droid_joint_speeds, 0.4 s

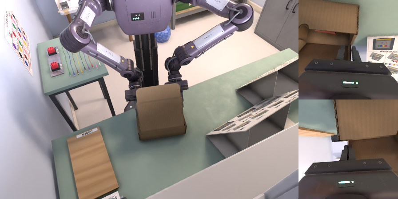R joints 92 14 -145 112 -16 -85 159, 503 -86 954, 93 1 -36, -1 100 1, 2. L joints 85 39 -125 120 -24 -71 142, 490 117 958, 79 2 -61, -3 100 -1, 22. Torso joints 829. Base. Camera 1085 -45 1764, -63 2 -78, 10 99 -6

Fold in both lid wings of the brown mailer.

[0.00, 0.00, 0.00, 0.00, 0.00, 0.01, 0.00, 1.00, -0.75, 0.33, 1.46, 0.18, -1.90, 0.53, 0.71, 0.80, 0.000, 0.000, 0.000, 0.000]
